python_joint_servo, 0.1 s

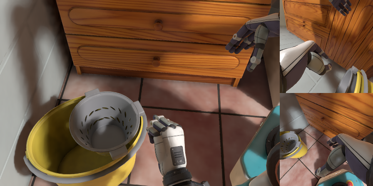R joints -22 13 -38 124 -27 -60 97, 258 9 461, 8 59 -80, 74 -58 -35, 93, tips 15 -10 122, 21 103 119, 4 105 123, -13 105 119, -28 101 98. L joints -1 22 -10 41 -13 84 -2, 333 262 370, 87 -28 -40, -20 54 -82, 5, tips 15 -30 122, 16 -65 123, 6 -36 87, -9 -31 79, -19 -32 71. Torso joints 182. Camera 116 579 1017, 38 -46 -80, -77 -63 -1
right.servo_j([-0.380, 0.229, -0.667, 2.161, -0.476, -1.042, 1.688])
right.gripper.move(0.093)
right.move_thumb(0.015, -0.010, 0.122)
right.move_index(0.021, 0.103, 0.119)
right.move_middle(0.004, 0.105, 0.123)
right.move_ring(-0.013, 0.105, 0.119)
right.move_little(-0.028, 0.101, 0.098)
left.servo_j([-0.015, 0.382, -0.182, 0.718, -0.227, 1.463, -0.035])
left.gripper.move(0.005)
left.move_thumb(0.015, -0.030, 0.122)
left.move_index(0.016, -0.065, 0.123)
left.move_middle(0.006, -0.036, 0.087)
left.move_ring(-0.009, -0.031, 0.079)
left.move_little(-0.019, -0.032, 0.071)
torso.move(0.182)

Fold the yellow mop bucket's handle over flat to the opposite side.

right.servo_j([-0.380, 0.229, -0.672, 2.182, -0.498, -1.039, 1.689])
left.servo_j([-0.029, 0.391, -0.172, 0.779, -0.222, 1.443, -0.034])
left.gripper.move(0.006)
left.move_middle(0.006, -0.036, 0.086)
left.move_ring(-0.009, -0.032, 0.078)
left.move_little(-0.018, -0.032, 0.071)
torso.move(0.157)
